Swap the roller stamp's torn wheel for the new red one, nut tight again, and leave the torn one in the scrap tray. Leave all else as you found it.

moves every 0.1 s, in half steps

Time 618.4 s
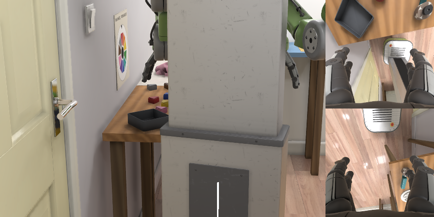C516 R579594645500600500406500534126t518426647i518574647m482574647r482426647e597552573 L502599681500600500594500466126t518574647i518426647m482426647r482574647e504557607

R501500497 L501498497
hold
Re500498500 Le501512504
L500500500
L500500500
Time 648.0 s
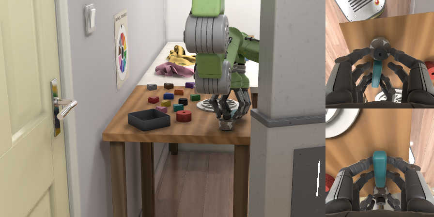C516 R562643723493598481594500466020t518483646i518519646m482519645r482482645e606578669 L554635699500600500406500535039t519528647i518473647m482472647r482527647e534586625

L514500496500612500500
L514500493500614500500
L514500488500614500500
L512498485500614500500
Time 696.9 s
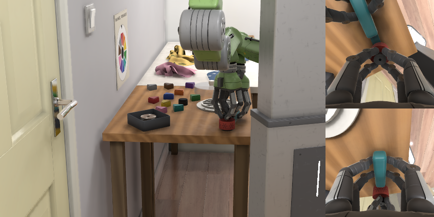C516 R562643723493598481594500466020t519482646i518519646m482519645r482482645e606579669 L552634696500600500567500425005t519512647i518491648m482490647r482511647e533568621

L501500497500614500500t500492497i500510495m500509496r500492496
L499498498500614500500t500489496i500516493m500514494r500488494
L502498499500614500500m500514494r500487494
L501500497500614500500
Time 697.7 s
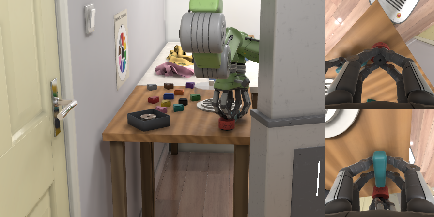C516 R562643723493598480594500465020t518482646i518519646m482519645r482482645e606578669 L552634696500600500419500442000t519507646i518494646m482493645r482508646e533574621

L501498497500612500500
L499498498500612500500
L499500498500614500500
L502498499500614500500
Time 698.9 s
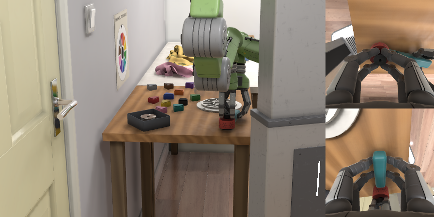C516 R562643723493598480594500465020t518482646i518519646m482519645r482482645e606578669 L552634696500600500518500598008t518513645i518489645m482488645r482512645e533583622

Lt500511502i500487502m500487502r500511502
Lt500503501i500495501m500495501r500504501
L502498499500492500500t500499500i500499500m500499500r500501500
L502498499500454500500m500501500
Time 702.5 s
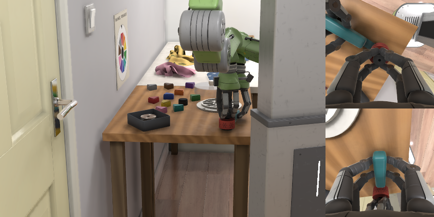C516 R562643723493598480594500466020t518482646i518519646m482519645r482482645e606579669 L552634696500600500510500400000t519505646i518492646m482492645r482506646e533569621

L502498499500614500500
L500498500500614500500
L499500498500614500500
L501500497500614500500
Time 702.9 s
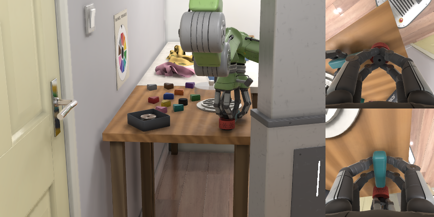C516 R562643723493598480594500466020t518482646i518519646m482519645r482482645e606579669 L552634696500600500433500426000t519505646i518492646m482492645r482506646e533572621

L502498499500614500500
L502498499500614500500
L502498499500614500500
L501498497500612500500
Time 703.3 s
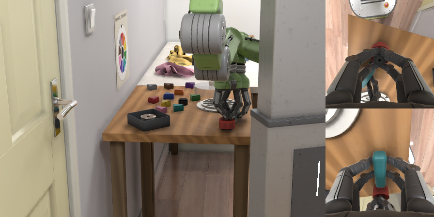C516 R562643723493598480594500466020t518482646i518519646m482519645r482482645e606579669 L552634696500600500400500501000t519505646i518492646m482492645r482506646e533575621

L501498497500614500500
L501500497500614500500
Rt501533481m499454467 L501500497500612500500
L502498499502614499500
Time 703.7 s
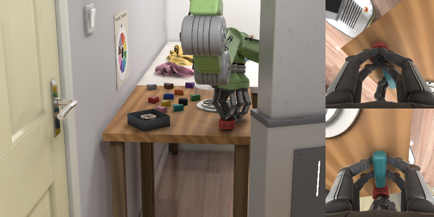C516 R562643723493598480594500466020t518482646i518519646m482519645r482482645e606579669 L552635696500600499433500574000t519505646i518493646m482492645r482507646e533579621

L502498499502614499500i500512495r500489495
L499498498501614502500t499498498i500506497m500504497r500495497
L501498497500606500500t499508500i500495500m500494500r500506500
L501498497500566500500t499515501i500487501m500487502r500514501
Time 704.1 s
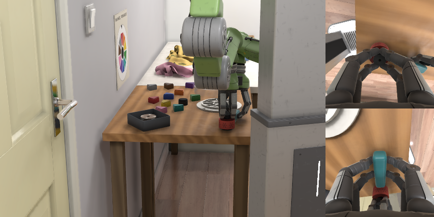C516 R562643723493598480594500466020t519482646i518519646m482519645r482482645e606579669 L552635696500600500509500600000t519508645i518492645m482491645r482508646e533582622

L502498499500524500500t500515501i500485501m500486502r500514501
Lt500512501i500488501m500488502r500512501
L501500497500500500500t500504500i500495500m500495500r500505500
Lt500500501i500499500m500499500r500501500
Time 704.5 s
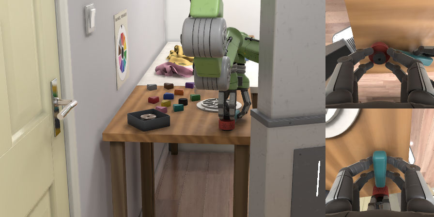C516 R562643723493598480594500466020t519483646i518519646m482519645r482482645e606579669 L552634696500600500519500598029t518523646i518478647m482477647r482522647e533582622

L499500498500492500500t500499500m500501500
L499498498500454500500t500499500
L499498498500412500500
L501498497501390502500
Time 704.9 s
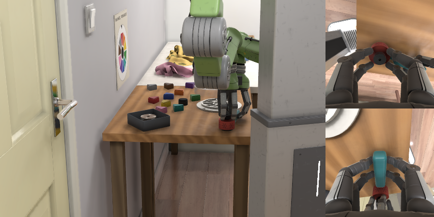C516 R562643723493598481594500466020t519483646i518519646m482519645r482482645e606579669 L552634696500600500487500599028t518522647i518478647m482478647r482522646e533581622

L501500497501386502500
L502500499500386500500
L502498499502386499500
L499498498500386500500
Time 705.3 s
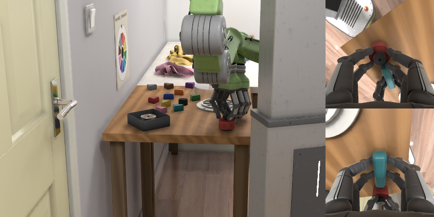C516 R562643723493598481594500466020t519483646i518519646m482519645r482482645e606579669 L552635696500600500424500565028t518522647i518478647m482478647r482522646e533577621

L501498497500388500500
L502498499500388500500
L501500497500388500500
L499500498500386500500
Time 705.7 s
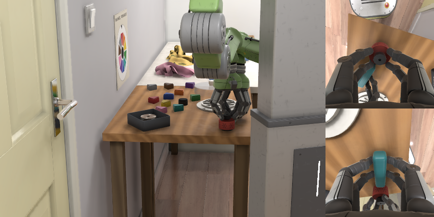C516 R562643723493598481594500466020t519483646i518519646m482519645r482482645e606579669 L552635696500600500403500477028t518522647i518478647m482478647r482522646e533573621

L501498497500386500500
L502498499501386502500
L502498499501386502500
L501500497500386500500
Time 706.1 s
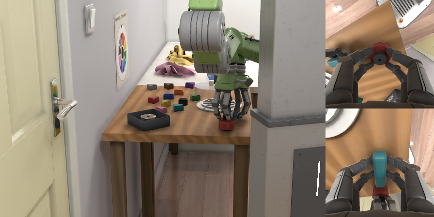C516 R562643723493598481594500466020t519483646i518519646m482519645r482482645e606579669 L552635696499600500452500412028t518522647i518478647m482478647r482522646e533569621

L501500497502386499500t500497500i500503500m500503500r500497500
L501498497500386500500t500495500i500505500m500506500r500495500
L501498497500388500500t500495500i500505500
L500498500500388500500t500495500i500505500m500506500r500495500
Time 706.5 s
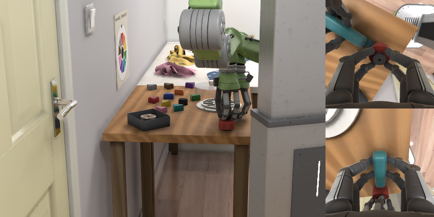C516 R562643723493598481594500466020t519483646i518519646m482519645r482482645e606579669 L552635695500600500533500406019t518517647i518482647m482483647r482518647e533566621

L500498500501390502500t500495500i500505500m500506500r500495500
L502498499501402502500t500495500i500505500m500506500r500495500
L501498497502426499500t500495500i500505500m500506500r500495500
L501500497502484499500t500495500i500505500m500506500r500495500
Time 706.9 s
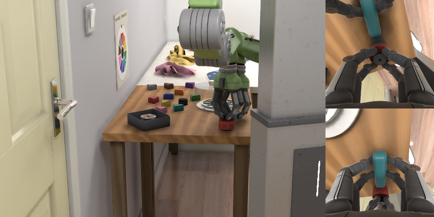C516 R562643723493598481594500466020t519483646i518519646m482519645r482482645e606579669 L552635696500600500586500449008t518511647i518488647m482489647r482512647e533565621

L501500497500544500500t500497500i500505500m500506500r500495500
L502498499500586500500t500498499i500503499m500503498r500498499
L502500499500606500500t500496497i500508496m500507496r500492496
L502500499500614500500t500492496i500513494m500512494r500487494
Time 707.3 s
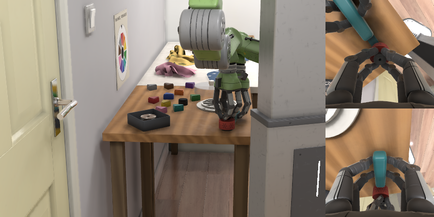C516 R562643723493598481594500466020t519483646i518519646m482519645r482482645e606579669 L552635696500600500558500419005t519510647i518489647m482492647r482511647e533567621

L501498497500614500500t500491496i500513494m500513494r500486494
L501498497500614500500r500489495
L501498497500614500500i500511495
L501498497500614500500
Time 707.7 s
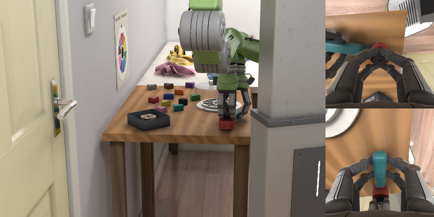C516 R562643723493598480594500466020t519483646i518519646m482519645r482482645e606579669 L552635696500600500468500405000t519506645i518492645m482494646r482507645e533570621

L501500497500612500500
L501500497500612500500
L501498497500614500500
L499498498500614500500
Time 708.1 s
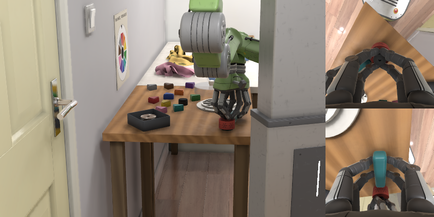C516 R562643723493598480594500466020t519483646i518519646m482519645r482482645e606579669 L552635696500600500409500460000t519506645i518492645m482494646r482507645e533573621

L501498497500614500500
L501498497500614500500
L501498497501614502500
L501498497501614502500
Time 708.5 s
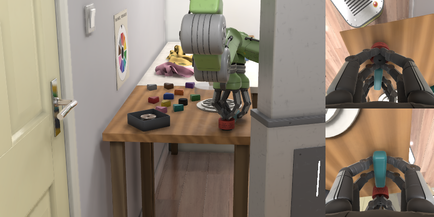C516 R562643723493598480594500466020t519483646i518519646m482519645r482482645e606579669 L552635696500600500405500532000t519506645i518493645m482495646r482507645e533576621

L501498497500614500500
L501498497500614500500
L501500497500612500500m500511495
L502498499500612500500t499499499i500504498m500505497r500495498
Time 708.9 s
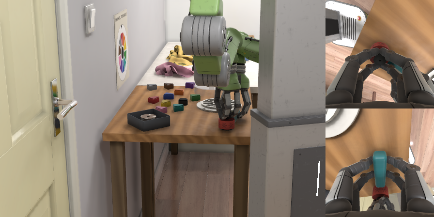C516 R562643723493598480594500466020t519483646i518519646m482519645r482482645e606579669 L552635695500600500469500595000t519506645i518493645m482495645r482507645e533580621

L500498500500606500500t499508501i500494500m500493500r500506500
L500498500500568500500t499514501i500487501m500485501r500513501
L501498497500526500500t500514501i500486501m500484501r500514501
Lt500509501i500487502m500486502r500511502
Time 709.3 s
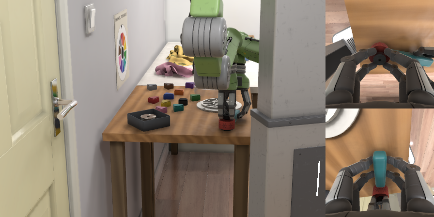C516 R562643723493598480594500466020t519483646i518519646m482519645r482482645e606579669 L552635696500600500520500598020t518519646i518483646m482483646r482518646e533581622

Li500495501m500494501r500504501
L501500497500492500500t500501500i500499500m500499500
L502500499500454500500t500499500
L502500499500410500500t500499500
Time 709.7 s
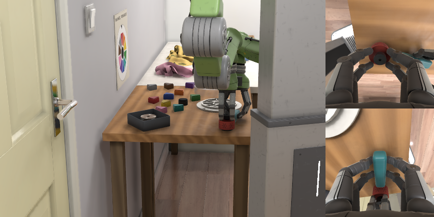C516 R562643723493598481594500466020t519483646i518519646m482519645r482482645e606579669 L552635696500600500507500600028t518522647i518478647m482478647r482522647e533581621

L501498497501390502500
L501498497501386502500
L502498499500386500500
L500500500500388500500
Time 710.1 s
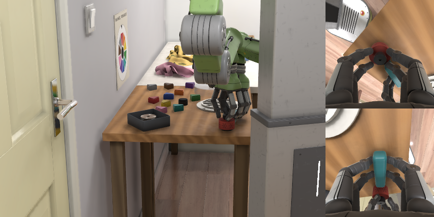C516 R562643723493598481594500466020t519483646i518519646m482519645r482482645e606579669 L552635696500600500431500572027t518521647i518478646m482478647r482522647e533577621

L499500498500388500500
L501500497500386500500
L501498497500386500500
L501498497501386502500
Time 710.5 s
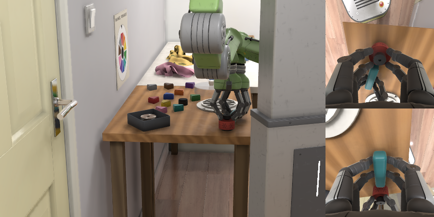C516 R562643723493598480594500466020t519483646i518519646m482519645r482482645e606579669 L552635696500600500400500498027t518521647i518478646m482478647r482522647e533574621

L502498499501386502500
L502500499502386499500
L501498497502388499500
L501498497500386500500
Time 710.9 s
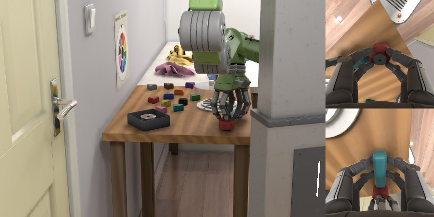C516 R562643723493598481594500466020t519483646i518519646m482519645r482482645e606579669 L552635696500600500435500424027t518521647i518478646m482478647r482522647e533570621

L502498499500386500500
L499500498500388500500t500497500i500502500m500503500r500496500
L501500497500386500500t500495500i500505500m500505500r500494500
L501498497500386500500t500495500r500494500
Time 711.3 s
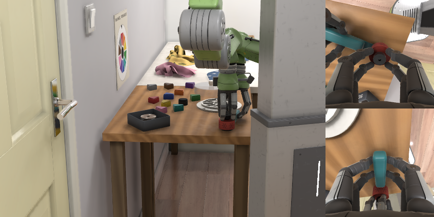C516 R562643723493598481594500466020t519483646i518519646m482519645r482482645e606579669 L552635696500600500513500401023t518519647i518480646m482480647r482519647e533566621

Rt499533482i500454470 L502498499501388502500t500495500i500505500m500505500r500494500
L501498497501388502500t500495500i500505500m500505500r500494500
L502498499502390499500t500495500i500505500m500505500r500494500
L501500497502408499500t500495500i500505500m500505500r500494500
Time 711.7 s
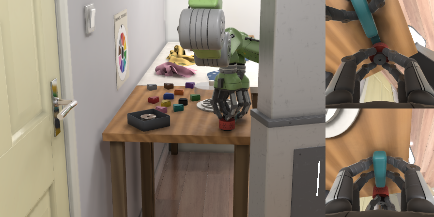C516 R562643723493598481594500466020t518482646i518519646m482519645r482482645e606579669 L552635696500600500581500442010t518512647i518486647m482486647r482512647e533565621

L501500497500474500500t500495500i500505500m500505500r500499500
L502498499500544500500t500500499i500505500m500505500
L500498500500588500500t500499499i500501499m500501499r500498499
L499500498500606500500t500496498i500505497m500504498r500490496
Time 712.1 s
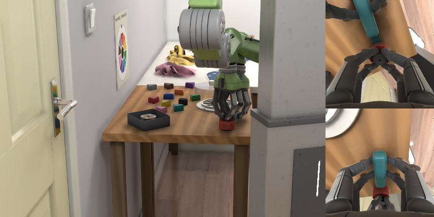C516 R562643723493598481594500466020t518482646i518519646m482519645r482482645e606579669 L552635696500600500571500430006t519511647i518489647m482490647r482511647e533566621

L502500499500612500500t500491497i500509496m500508496r500485494
L502498499500614500500t500490496i500513495m500512495r500484493
L502498499500614500500m500512495
L500498500500614500500r500487494
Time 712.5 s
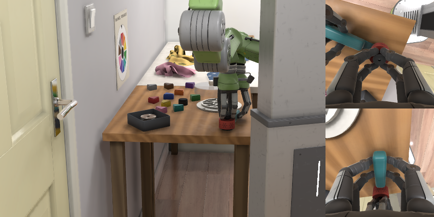C516 R562643723493598481594500466020t518482646i518519646m482519645r482482645e606579669 L552635696500600500507500400002t519508646i518490646m482491646r482507646e533569621

L499498498500614500500i500512495
L501500497500614500500m500511495
L501500497500614500500
L502498499500614500500
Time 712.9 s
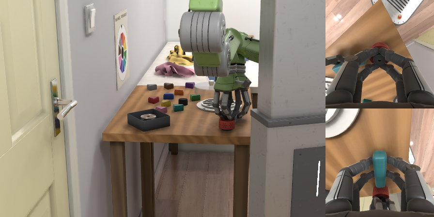C516 R562643723493598480594500466020t518482646i518519646m482519645r482482645e606579669 L552635696500600500423500436000t519505645i518491646m482494645r482506646e533572621

L502498499500614500500
L501500497500614500500
L501498497500614500500i500510496m500505498r500489496
L501498497500614500500t499498499i500512495m500504497r500487494
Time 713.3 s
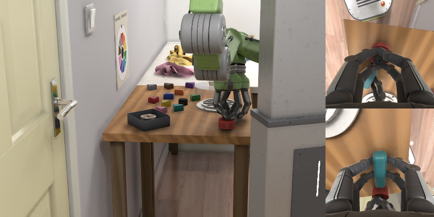C516 R562643723493598480594500465020t518483646i518519646m482519645r482482645e606579669 L552635696500600500400500503000t520501643i518491646m482499643r482508646e533576621

L501498497500616500500m500503498r500485494
L501498497500616500500
L502500496500616500500t497502502i500515494m500501499r500482493
L501500497500616500500
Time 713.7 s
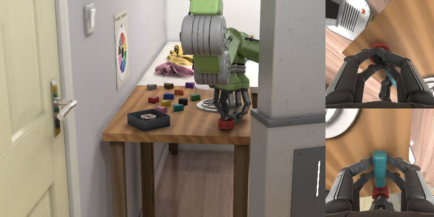C516 R562643723493598480594500465020t518483646i518519646m482519645r482482645e606579669 L552635696500600500443500582000t520497641i518489647m482502642r482510647e533579621

L502498499500616500500
L502498499500610500500i500518493m500502499r500481492
L502500499500570500500t498504503m500502499
L502502499500528500500
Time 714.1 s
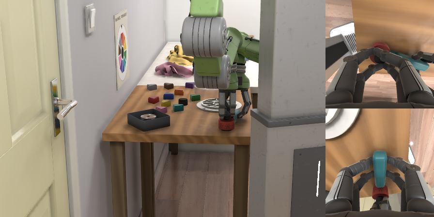C516 R562643723493598481594500465020t518483646i518519646m482519645r482482645e606579669 L552634696500600500510500600000t520496641i518487648m482501643r482509648e533581622

hold
hold
hold
Lt499508503i500511494m500498500r500488494
Lt499517505i500501497m500487503r500500497
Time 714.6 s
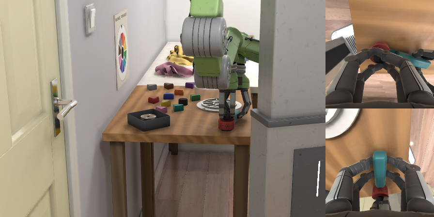C516 R562643723493598481594500465020t518483646i518519646m482519645r482482645e606579669 L552634696500600500513500599000t520495641i518489647m482501642r482510648e533581622

Lt499524506i500492499m500480504r500509498
Lt499525507i500490500m500478506r500509499
Lt499526507i500491501m500475507
Lt498523505i500496500m500476506
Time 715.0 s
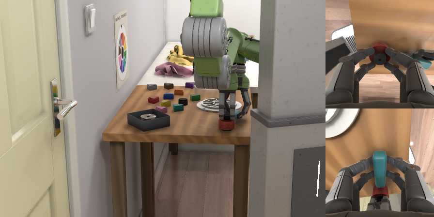C516 R562643723493598481594500465020t518483646i518519646m482519645r482482645e606579669 L552635696500600500513500599027t519522647i518480647m482479647r482519647e533581622

Lt499504500i500499500m500493501
Rt500525488i500463480m500462479r500537478 L501496497t499499499i500497500m500499499r500504500
Rt500509497i500486495m500486495r500514495 L501484497t500502499i500492500m500497499r500509500
Rt500499500i500500501m500500501r500500501 L499468498t500505500i500491500m500495499r500510500
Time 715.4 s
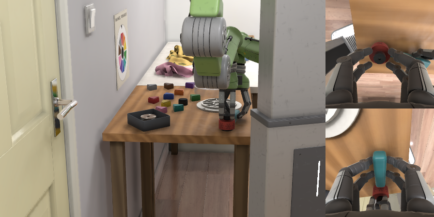C516 R562643723493598481594500466021t518482646i518519646m482519646r482482646e606579669 L552634696500600500513500599032t518525647i518477647m482475647r482523647e533581622

Rt500499500i500501500m500501500r500499500 L493442500502494499500t500505500r500507500
R502496499t500499500i500501500m500501500r500499500 L486426500500486500500
R501486497t500499499i500501499m500501499r500499499 L477436501500482500500
R501470497t500495499i500505499m500505499r500495499 L473460503500480500500
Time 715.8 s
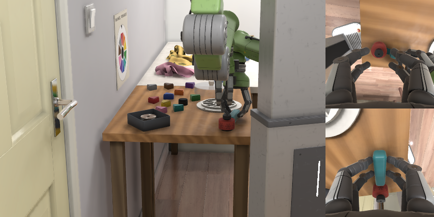C516 R562642723493598480594500466027t518479646i518522647m482522646r482479646e606578669 L549621696500600501505499600044t518530647i518470647m482470646r482530647e533575622

R501446497t500488500i500512500m500512500r500488500 L482482502
R502430499i500511500 L494494499498496501500
R500436500m500507501
R502456499i500502500
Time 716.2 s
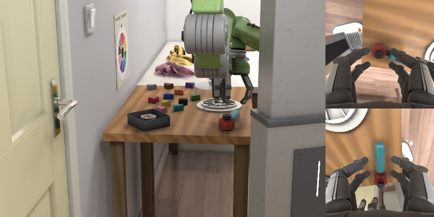C516 R562628723493598481594500466049t518468646i518533646m482533647r482468646e606573669 L547619696500600500499500600044t518530647i518470647m482470646r482530647e533574623

R501478497
hold
hold
R502498499
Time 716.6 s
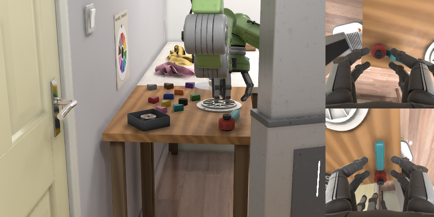C516 R562627723493598480594500466049t518467646i518533646m482533647r482468646e606572669 L547619696500600500499500600044t518530647i518470647m482470646r482530647e533574623

hold
hold
hold
hold
